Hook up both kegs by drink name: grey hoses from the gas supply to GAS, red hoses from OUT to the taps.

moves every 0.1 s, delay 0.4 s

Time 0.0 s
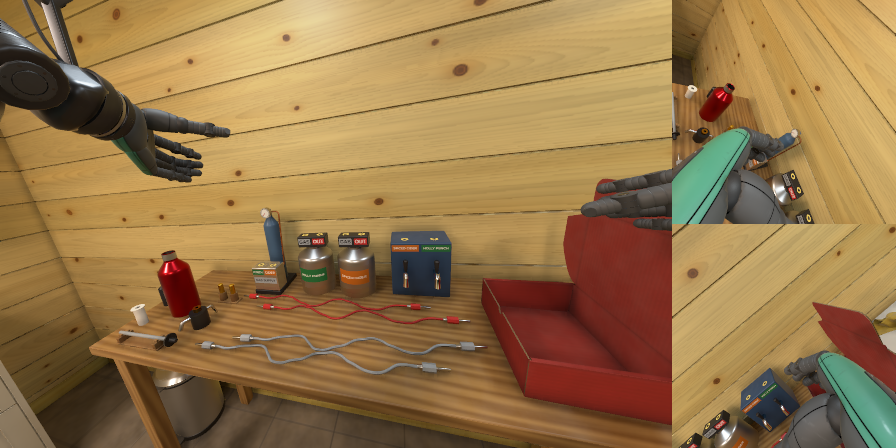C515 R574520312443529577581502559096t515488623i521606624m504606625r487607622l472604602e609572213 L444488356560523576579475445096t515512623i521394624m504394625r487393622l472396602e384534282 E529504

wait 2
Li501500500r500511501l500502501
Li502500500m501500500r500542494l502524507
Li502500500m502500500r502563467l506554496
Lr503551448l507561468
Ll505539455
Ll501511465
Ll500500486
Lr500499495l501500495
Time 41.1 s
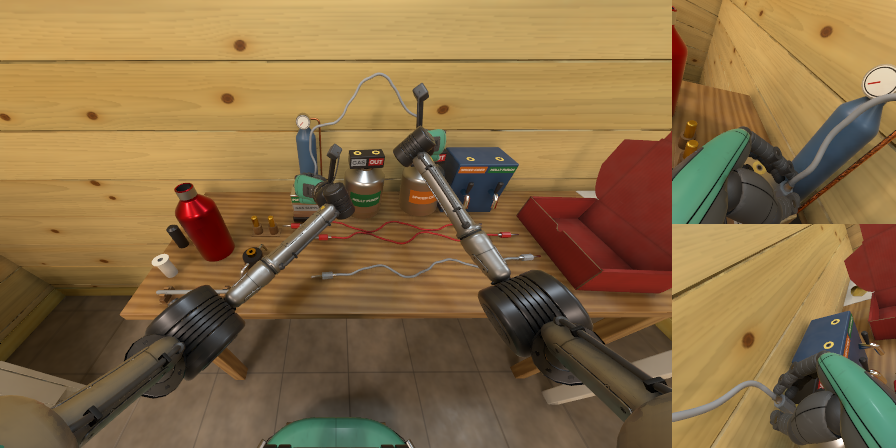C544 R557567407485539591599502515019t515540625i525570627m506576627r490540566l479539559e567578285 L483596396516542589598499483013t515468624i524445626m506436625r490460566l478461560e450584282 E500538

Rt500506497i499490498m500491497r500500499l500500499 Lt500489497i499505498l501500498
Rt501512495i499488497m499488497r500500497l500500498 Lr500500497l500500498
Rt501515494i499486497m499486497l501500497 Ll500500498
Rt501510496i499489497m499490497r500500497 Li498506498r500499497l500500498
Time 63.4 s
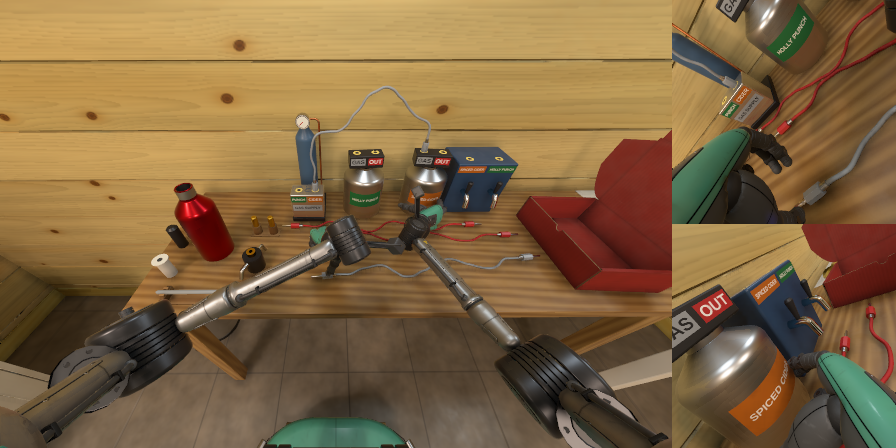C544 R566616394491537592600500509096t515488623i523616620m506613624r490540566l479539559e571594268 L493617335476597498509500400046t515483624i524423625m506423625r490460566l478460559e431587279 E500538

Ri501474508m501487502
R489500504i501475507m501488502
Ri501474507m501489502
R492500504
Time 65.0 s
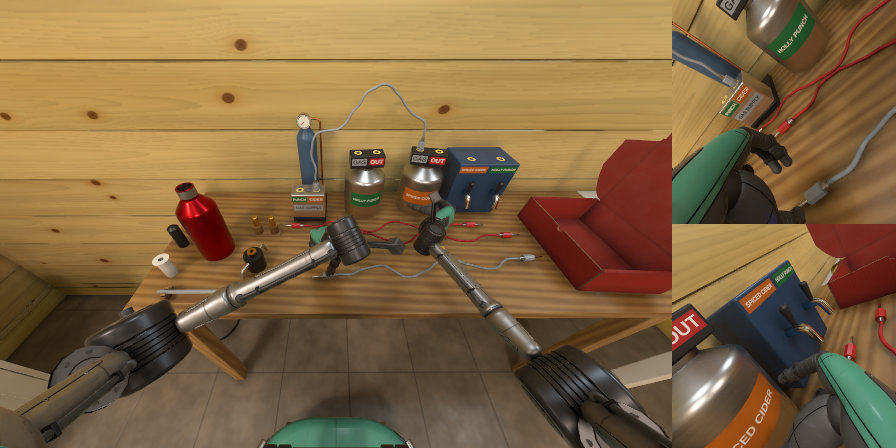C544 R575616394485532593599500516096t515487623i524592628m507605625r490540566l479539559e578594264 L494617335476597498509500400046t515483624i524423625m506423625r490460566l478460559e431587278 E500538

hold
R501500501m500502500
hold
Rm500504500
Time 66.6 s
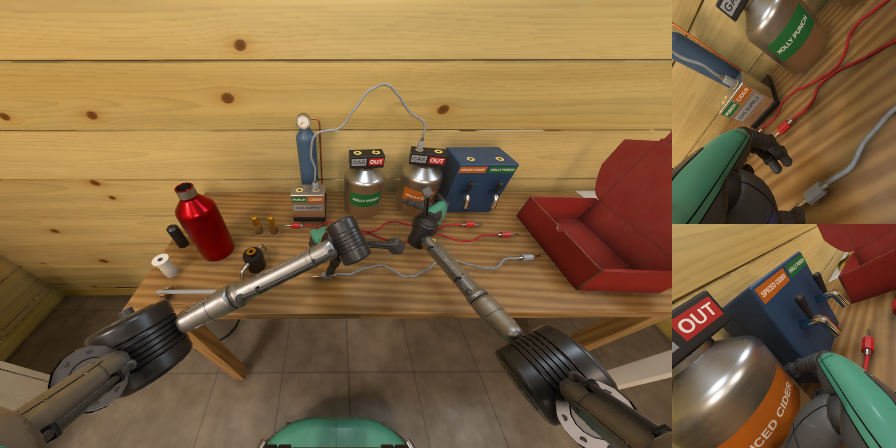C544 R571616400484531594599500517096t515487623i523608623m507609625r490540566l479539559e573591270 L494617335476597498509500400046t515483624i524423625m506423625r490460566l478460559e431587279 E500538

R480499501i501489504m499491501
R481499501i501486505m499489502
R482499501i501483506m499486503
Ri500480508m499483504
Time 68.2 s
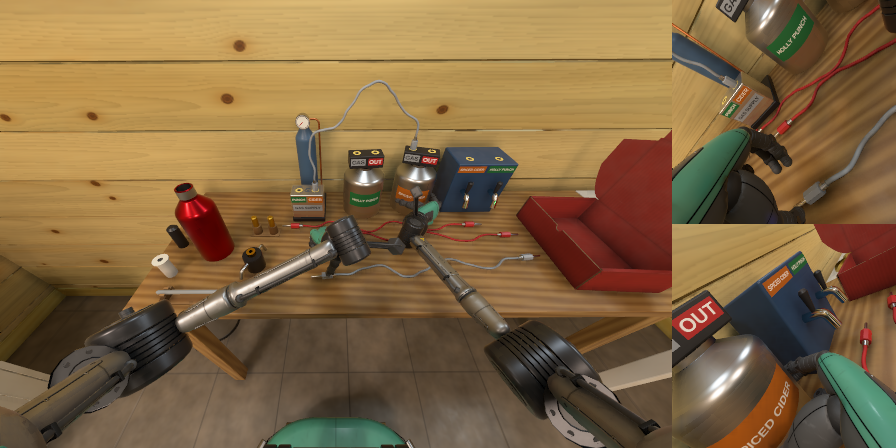C544 R566616400486531594599500514096t515487623i523606624m506604626r490540566l479539559e569591272 L493617335476597498509500400046t515483624i524423625m506423625r490460566l478460559e431587279 E500538

Ri500482504m500492501
Rm500494501
Ri500485503m500496500
Ri500486503m500497500
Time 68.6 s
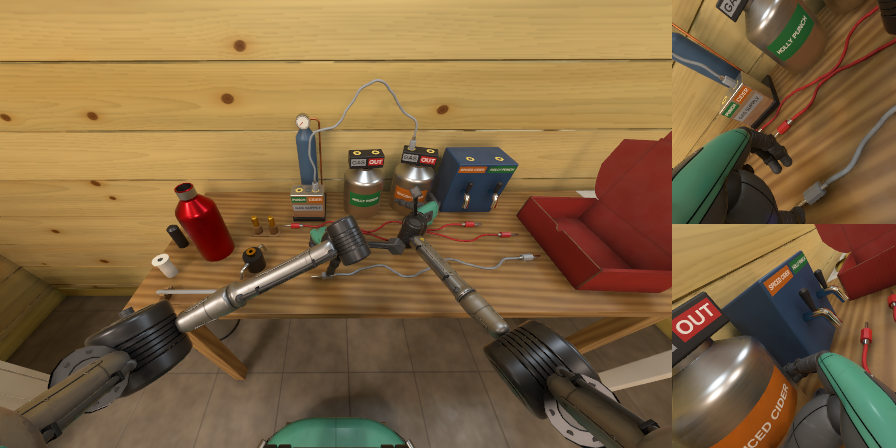C544 R566616400486531594599500515096t515487623i524603625m506601626r490540566l479539559e569591272 L493617335476597498509500400046t515483624i524423625m506423625r490460566l478460559e431587279 E500538

Ri500487503m500499500
Ri500489502m500501500
Ri500491502m500503500
Ri500492501m500505499
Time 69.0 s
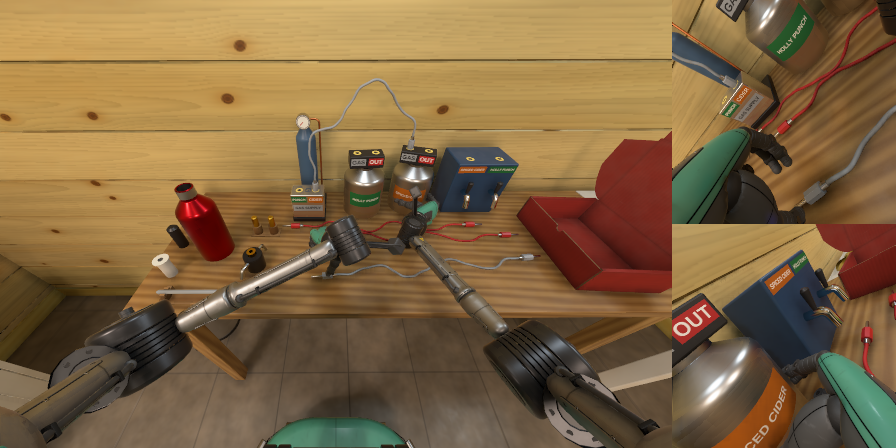C544 R565616401486531594599500515096t515487623i524600626m506599626r490540566l479539559e569591272 L493617335476597498509500400046t515483624i524423625m506423625r490460566l478460559e431587279 E500538

Ri500494501m500506499
Ri500495501
Ri500497501
Ri500498500m500501500
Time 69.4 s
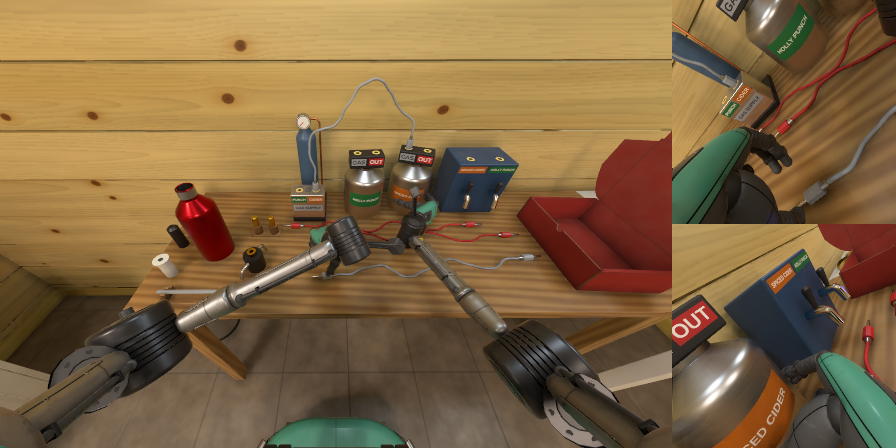C544 R565616401485531594599500516096t515487623i524599626m506602626r490540566l479539559e569591272 L493617335476597498509500400046t515483624i524423625m506423625r490460566l478460559e431587279 E500538

Ri500499500
Ri500500499
Ri500501499
Ri500503499
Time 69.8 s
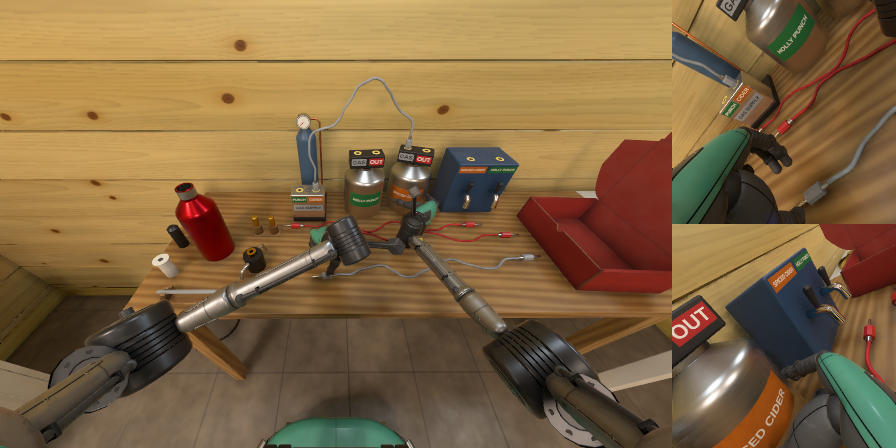C544 R564616401485531594599500516096t515487623i524600626m506606625r490540566l479539559e569591272 L494617335476597498509500400046t515483624i524423625m506423625r490460566l478460559e431587278 E500538

Ri500504498
Ri500505498
Rt500503501
R504500498t500512502i500503499m500494500
R511500495500500500500t500518502m500489500
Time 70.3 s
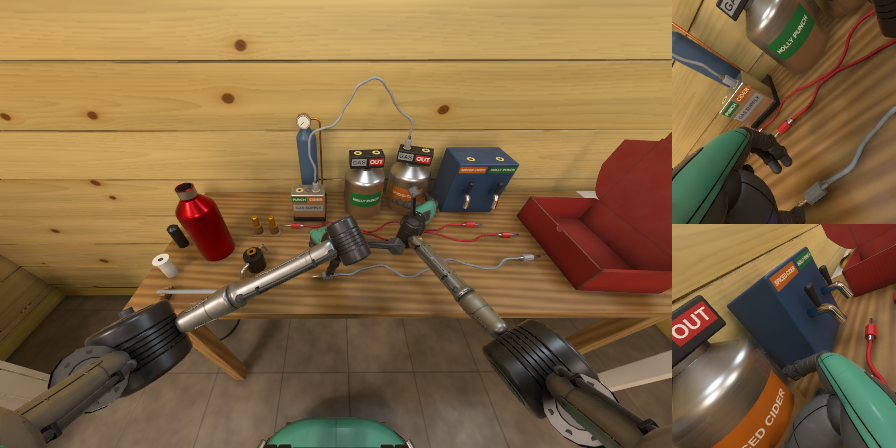C544 R564616401484531594599500517096t515487623i524601626m506606626r490540566l479539559e569591272 L494617335476597498509500400046t515483624i524423625m506423625r490460566l478460559e431587278 E500538

R515496488m500489500
R514490479t500499500m500489500
R512484468499499499500m500488500e529509471
R508478459498497497500m500488500e536506465
R509476460496494494500m500488500e539500467
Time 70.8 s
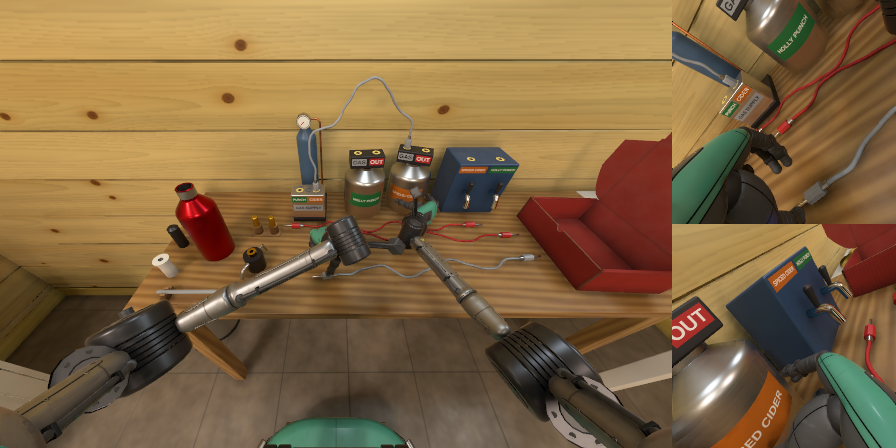C544 R565616400483531594598500518090t515496624i523602626m506600626r490540566l479539559e571592270 L494617335476597498509500400046t515483624i524423625m506423625r490460566l478460559e431587278 E500538

R511478468493491490500t500505501i500499500m500501500e540492473
R513481476491490488500t500512501i500496501m500501499r500500498l500501499e539485480
R513484480491489488500t500505500i500497500m500497500r500501500l500500501e538479484
R514486483491488488500t500507499i501495499m500495500r500500501l500500501
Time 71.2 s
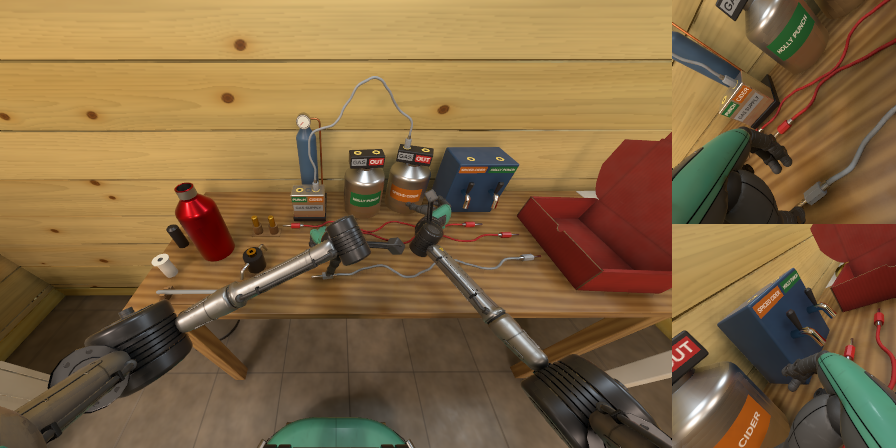C544 R570609385482534592598498520083t515496624i523602625m506584626r490540566l479539559e586595255 L494617335476597498509500400046t515483624i524423625m506423625r490460566l478460559e431587278 E500538

R515487484491488488500t500508499i501497498m500495500r500500501
R517489485491489488500t500510500
R520491486491489488500t500504500i500494499
R522493488491489488500t500504500i500489500
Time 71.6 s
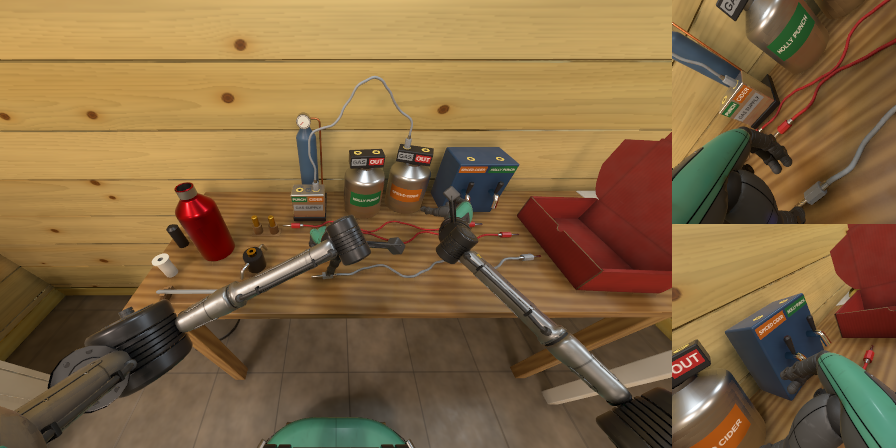C544 R575603374476548584592485535070t515504625i523595627m506580625r490541565l479539559e602587248 L494617335476597498509500400046t515483624i524423625m506423625r490460566l478460559e431587278 E500538

R524495489491489488500t500503500i500488500
R525497489490489488500t500504500i500491500
R526498490490489488500
R527499491491489488500t500504500m500498500l500500499
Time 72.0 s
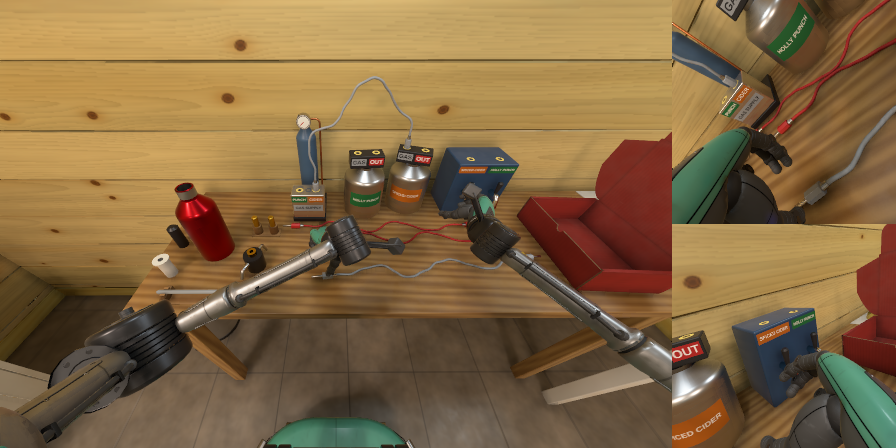C544 R583599368473563572582476552056t515512624i524589626m506577625r490540566l478539560e615574243 L494617335476597498509500400046t515483624i524423625m506423625r490460566l478460559e431587278 E500538

R528499491491489488500t500511498i499496499m500494499r500500497l501500497
R528499491491489488500t499500500i500499500m500501500r500499500l501500500
R527499491491489488500t500497500m500502500r500500501
R527500490490489488500
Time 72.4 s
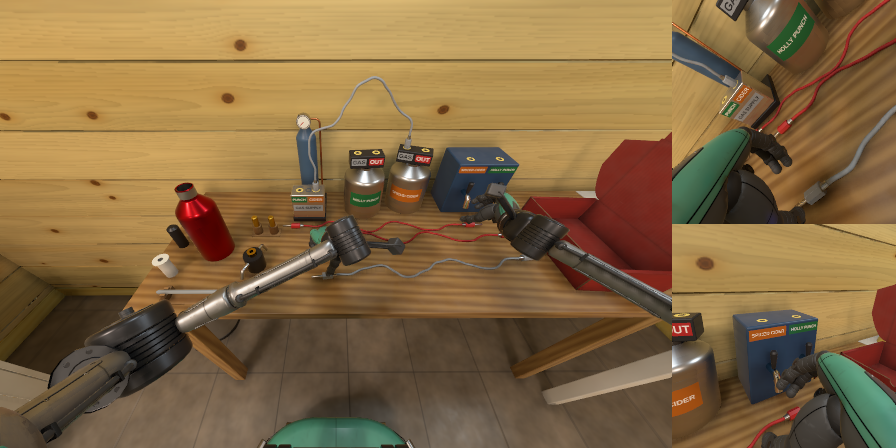C544 R592599363474576560569471566048t515516624i524578626m506577625r490540566l478539560e621562240 L494617335476597498509500400046t515483624i524423625m506423625r490460566l478460559e431587278 E500538

R526500491490488488500
R527501491490488488500
R527501490491489488500
R526500490491489488500
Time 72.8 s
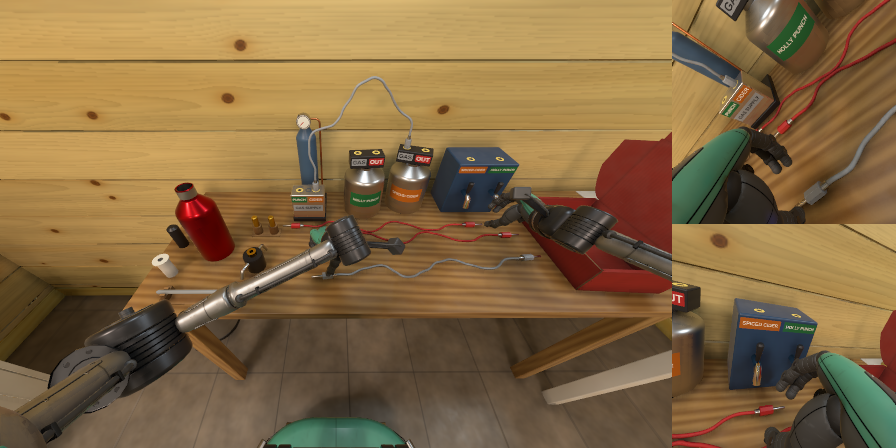C544 R605600358481588544550470582044t515518624i524577626m506577625r490540566l479539559e626547236 L494617335476597498509500400046t515483624i524423625m506423625r490460566l478460559e431587278 E500538

R526501490491489488500
R526502491490489487500
R526503491490489487500
R523505492491488488500
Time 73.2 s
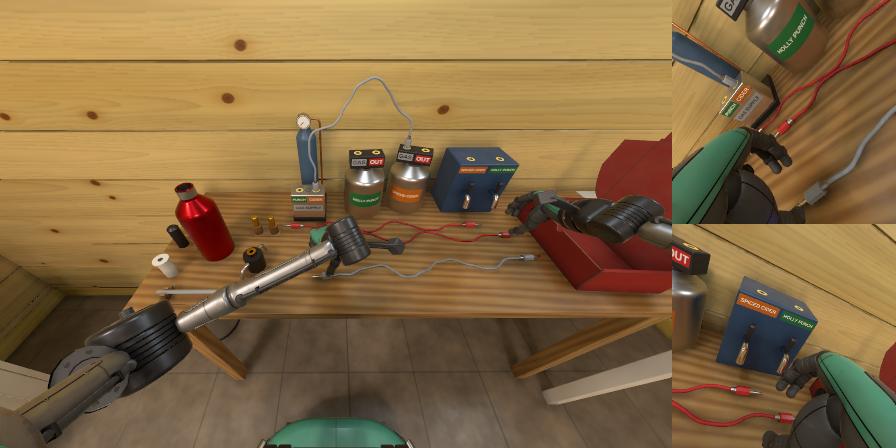C544 R617600353491595529531475592046t515516624i524577626m506577625r490540566l479539560e627541235 L494617335476597498509500400046t515483624i524423625m506423625r490460566l478460559e431587278 E500538

R521510493491488488500
R517518496491489488500
R512526500491490488500
R506528502493492491500
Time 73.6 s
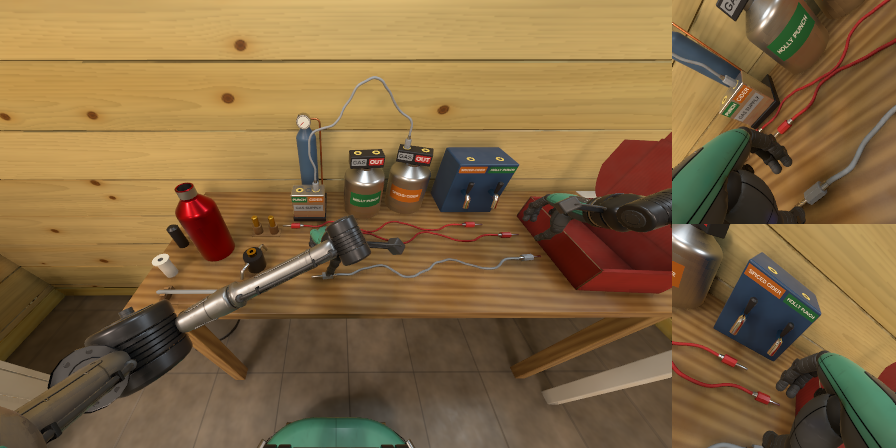C544 R627601350503599516514483598046t515516624i524577626m506577625r490540566l479539560e627541235 L494617335476597498509500400046t515483624i524423625m506423625r490460566l478460559e431587278 E500538

R502524503495495494500
R501514503498497496500
R500505501499499498500
hold
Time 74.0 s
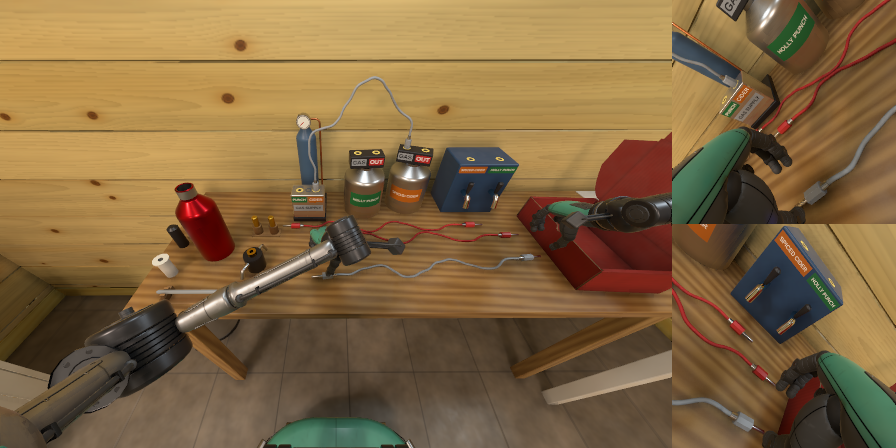C544 R635608348518598505496495600046t515516624i524577626m506577625r490540566l479539560e626546238 L494617335476597498509500400046t515483624i524423625m506423625r490460566l478460559e431587278 E500538

hold
R500501500t500501500i500499500 L500501500i500501500
R500508499t500505500i500495500m500496500 L500507499t500495500i500505500m500505500
R499515499500499500500i500494500 L500515499
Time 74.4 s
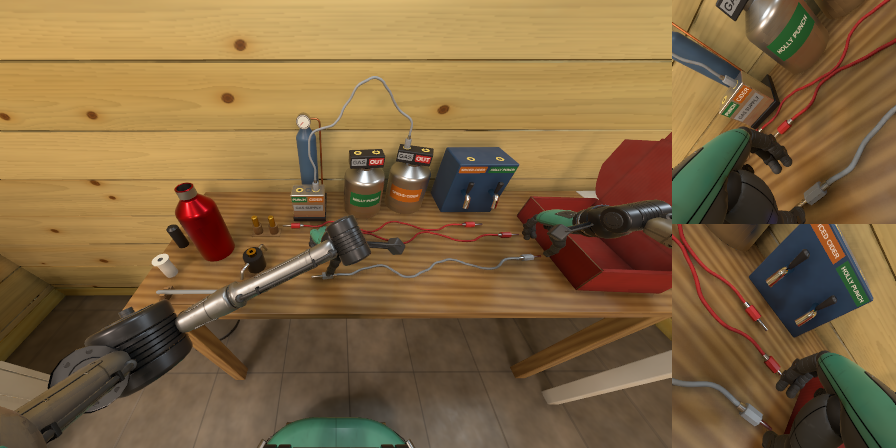C544 R636615348524597502491501600046t515516624i524577626m506577625r490540566l479539560e624551241 L494617335476597498509500400046t515483624i524423625m506423625r490460566l478460559e431587278 E500538

R499519498t500505500i500494500m500496500 L499520499i500505500m500505500
R499520499500499500500t500504500i500495500m500496500 L499521499500501500500t500497500i500505500m500505500
R499519499t500503500m500496500 L500518499t500497500i500505500m500504500
R500516500t500503500m500496500 L500516499t500497500m500503500
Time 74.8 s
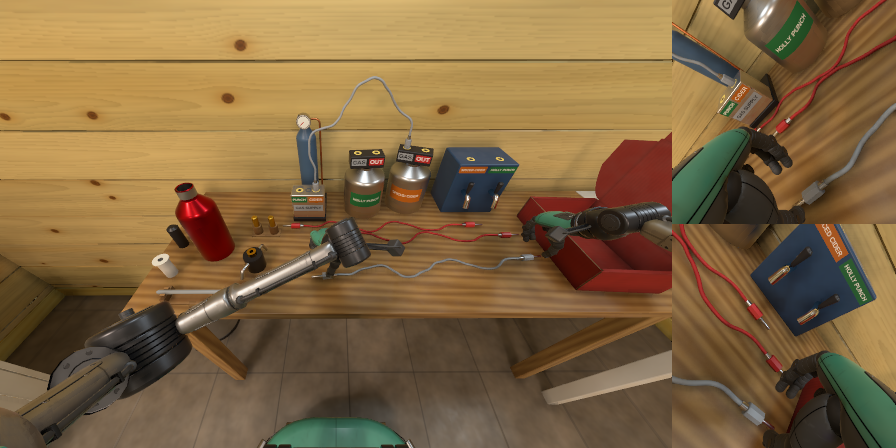C544 R636617348524597502490501600041t515519624i524574626m506575625r490540566l479539560e624552241 L494619335476597498509500400041t515481624i524426626m506425625r490460566l478460559e431587278 E500538

R500511500t500503500i500497500m500499500r500500499 L501512500t500499500i500501500m501500500
R500507500t500501500i500500499m500499500 L500508500t500496499i499503499m500502499
R500503500t500503500i500498500m500498500 Lt500499500i499500500m500501500
R500502499t500501500i500502500m500499500 L500502499t500497500i500501500m500502500
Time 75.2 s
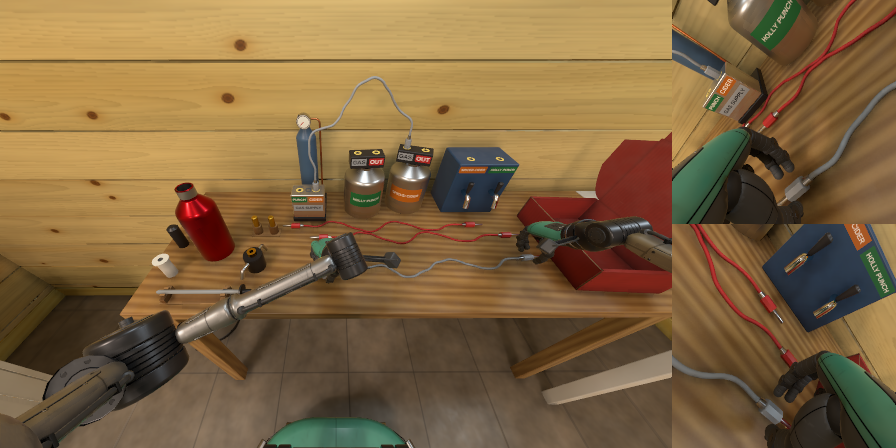C544 R636626348524597502489501599030t515524624i524568626m506569625r490540566l479539560e623556242 L493628334476597498508500400030t515477624i524432625m506431625r490460566l478460559e430590275 E500538

Lt500492499i500504499m500504499r500500498l501500498
Lt501485496i499507498m500507497r500500497
Rt500502500i500498500m500498500 Lt500500501i500502501m500501501r500500501l500500501
R500500500t500504500i500497500m500496500 L500500500t500506502i500497501r500500502
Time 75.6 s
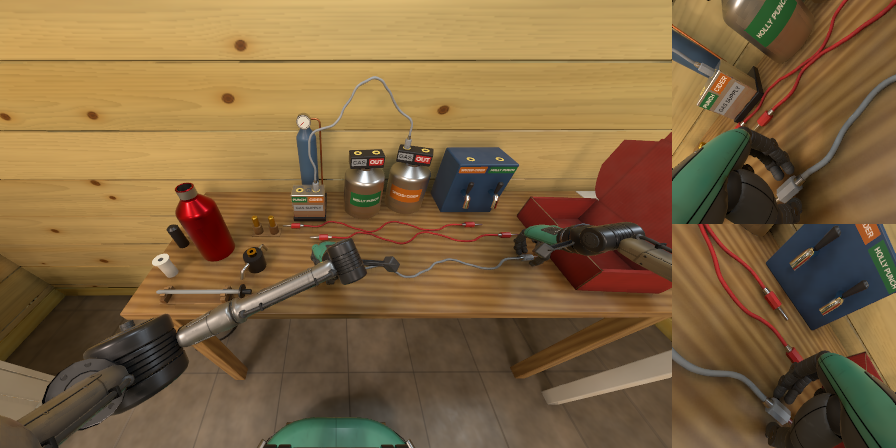C544 R636628348524597502489500599026t515526624i524566625m506568625r490540566l479539560e623557243 L494630335476597498508500400027t515475624i523433625m506433625r490460566l478460559e431590275 E500538

R500499500i500496500m500496500 L499499500t500497500i500501500m500501500r500500501l500500501
R500499500t499504500i500496500m500496500 L499499500t501482495i499507498m499509497r500500497l500500498
Rt499504500i500496500m500496500 Lt502474491i499511497m499512495l501500497
Rt500504500i500496500m500496500 L500500500t502479492i499511497r500500497
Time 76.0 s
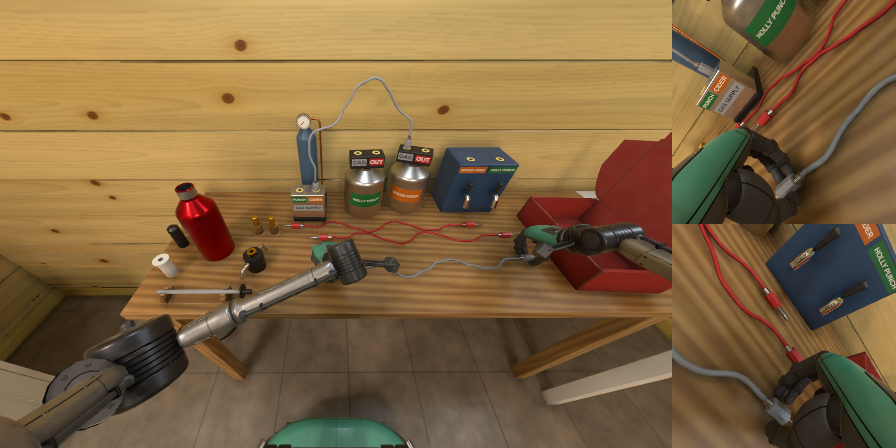C544 R636628348524597502489500599023t516528624i523566625m506566625r490540566l479539560e623557243 L494630335476597498508500400020t515471624i523436625m506435625r490460566l479461559e431590275 E500538

R500500500t500500499i501500500m501500500 Lt502479492i499512496m500511496r500500497l501499498
R500501500t501509497i499497499m500497498r500500499l500500499 L501501500l500500498
Rt502519493i499492497m500492496r500500497l500500497 Lr500500497l500500498
R500498500t503525491i498489496m499489495 L500498499r500500497l500500498
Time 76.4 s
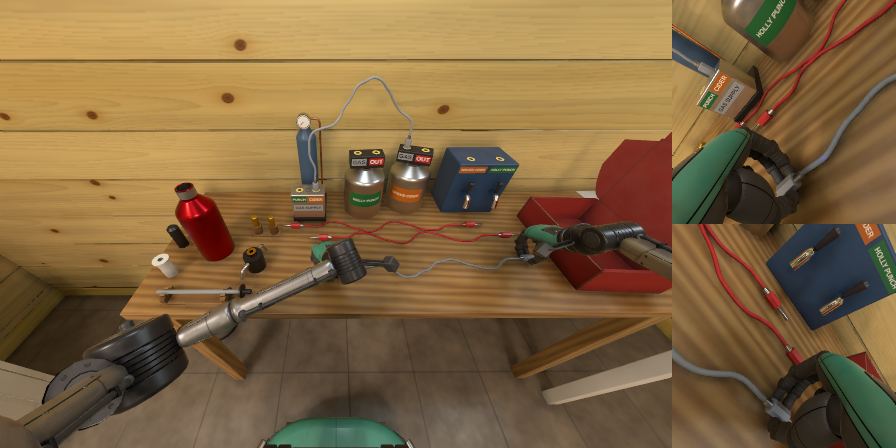C544 R636628348524597502489501599016t515531625i524562625m506562625r490540566l479539560e623557242 L493630334476597498508500400013t515466623i523437625m506438624r490460563l479461557e430590274 E500538

R500493500i498488496r500500497l501500497 L500493499
R500484500m499489495r500500497l501501497 L500485500r500499498l500499498
R500478500 L500478500e499493508
R499473500r500500497l500500498 L499474499
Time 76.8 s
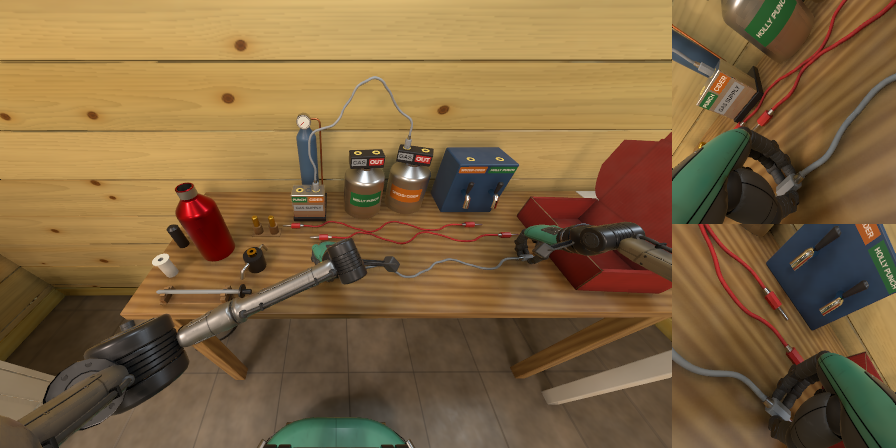C544 R636628348524597502489501599013t515533623i524562625m507561625r490540563l479539557e623557243 L494630334476597498508500400013t515466623i523438625m506438625r490460559l479460554e431590275 E500538

R500474499t502522491r500501497l500500498 L499474499r499499499l500499499
R500483499 L500483500
R500494500 L500493500
Rr500501498l500501499 Lr500499499l500500499
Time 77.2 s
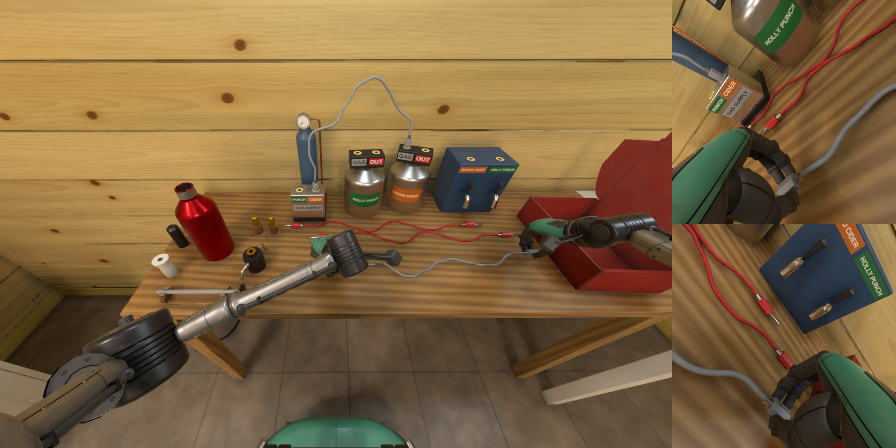C544 R636620348524597502489501599013t515534624i523562625m506561624r490540560l479540554e624553241 L493622334476597498508500400013t515466624i524438625m506438625r490459558l478459552e430588277 E500538

hold
R499498500
R495494501502501502500r499501499l500501499 L498498502502498498500
R490489503504503505500 L496495504504496496500
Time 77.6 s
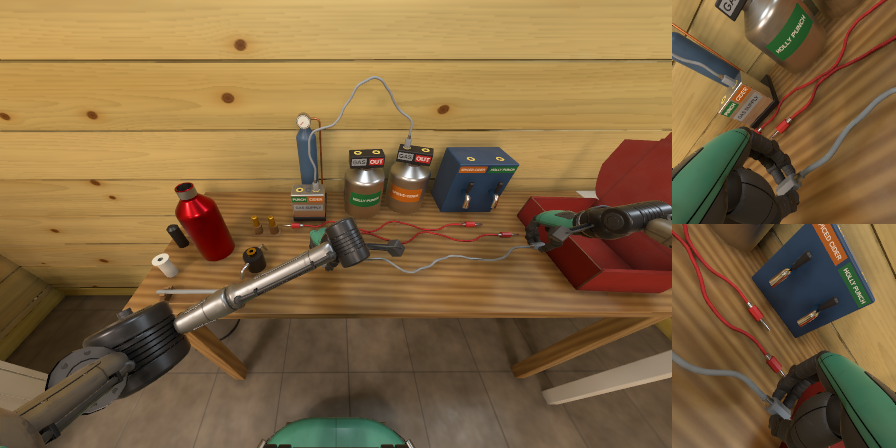C544 R636615348524597502489501599013t515534624i523562625m506561624r490541558l479540553e625551241 L493617334476597498508500400013t515466624i524438625m506438625r490458557l478458551e431587278 E500538

R482482505506506508500 L493492507506494493500
R476475508507508510500 L492489509508493491500
R472470509508510512500 L490488511510491489500
R470469509509510513500 L489487511511490489500
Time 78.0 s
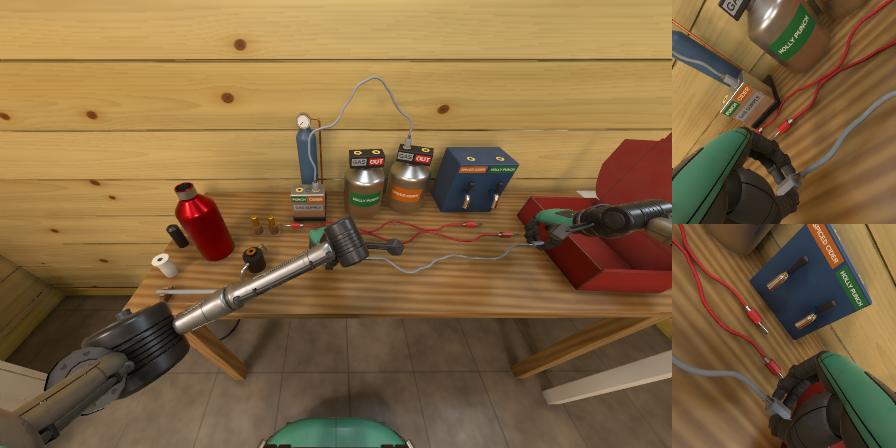C544 R634614348522597503490499600013t515534624i523562625m506561624r490542556l478541551e625551240 L493617335478597499510501401013t515466624i524438625m506438625r490458556l478458551e430587278 E500538

R470469509510510513500 L489487511511490489500
R470469509510510514500 L490487512511491488500
R470470509509511514500 L489488512510490488500
R470470509509511513500e500496502 L489488512510490488500
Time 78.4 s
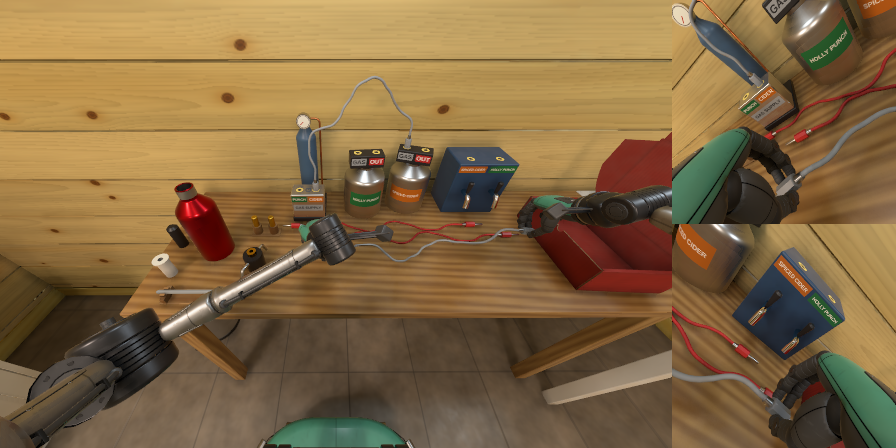C544 R622602352506599514506486599013t515534624i523562625m506561624r490542556l478542551e626547238 L490612340492599511524513404013t515466624i524438625m506438625r490458556l478458551e425589275 E500538

R469470509509510513500 L489489511511490488500
R469470509510510514500 L489488511511490489500e491501494
R468472508510510514500 L489489511510490489500
R468473509509510513500 L489488513511491489500
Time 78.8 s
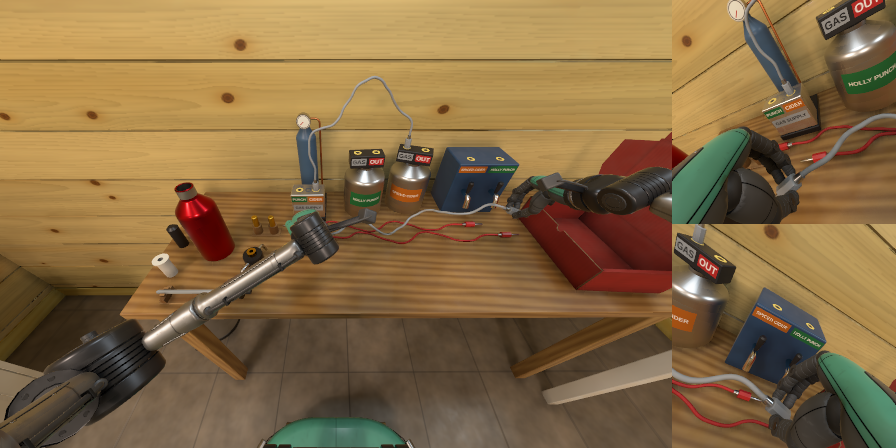C544 R610591356492596526522477595013t515534624i523562625m506561624r490542556l478542551e626545237 L486607345505597524538520410013t515466624i524438625m506438625r490458556l478458551e422590272 E500538

R466475509509510513500 L488489512511491488500
R464477509509511514500 L488490512511490488500
R463479509510511514500 L488490512510490488500
R461481510510510513500 L488490513510490489500
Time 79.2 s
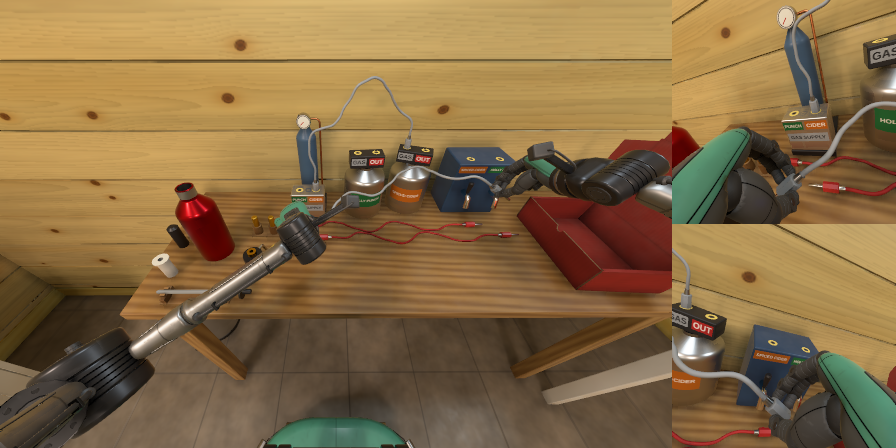C544 R597578361479589541541470586013t515534624i523562625m506561624r490542556l478542551e626546239 L482602351516590540554526420013t515466624i524438625m506438625r490458556l478458551e419591269 E500538

R460484510509510513500t501521492r500501499e480531526 L487490513511490489500
R458486510509510513500e475530529 L487492513511490488500
R456488510509510513500e469531531 L486492513511490488500
R454489510509510513500e464531532 L486492513511490489500
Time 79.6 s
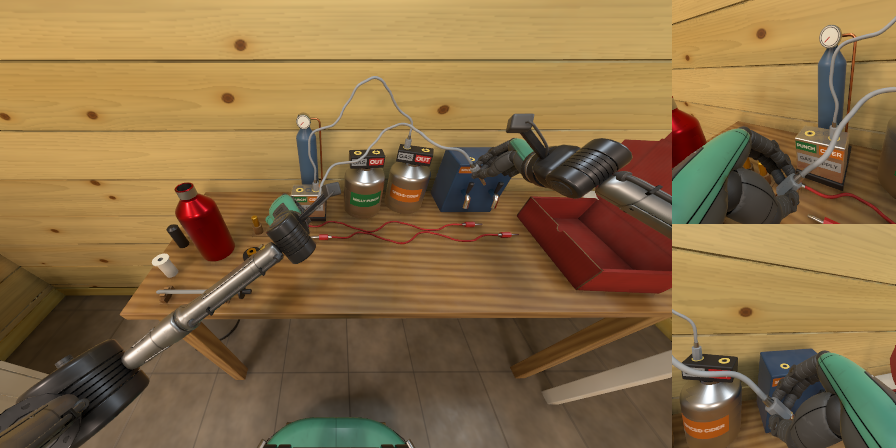C544 R579567366470575558561469573013t515534624i523562625m506561624r490542556l478542551e621559248 L477597358524578558571526435013t515466624i524438625m506438625r490458556l478458551e418593265 E500538

R452492510510511513500e459529532 L485493513511490489500
R451494511510511513500e455525530 L484493514511490488500
R451495511509510513500e451521528 L484493515511490488500
R451495511509510513500e449517526 L483494515510490488500
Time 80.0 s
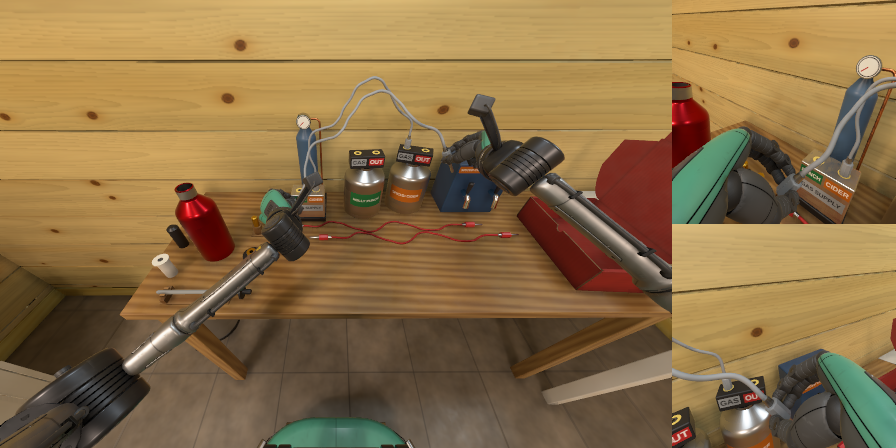C544 R563561370466563570575473560013t515534624i523562625m506561624r490543556l478542551e612568257 L472593363527565571582523448013t515466624i524438625m506438625r490458556l478458551e419594264 E500538

R450495510509510513500e447512525 L485495515510490489500
R450495511510510512500e446507522 L486496517511490489500
R454499515509510512500e448502519 L491499520510491489500
R461504519508509511500 L496502522509492490500
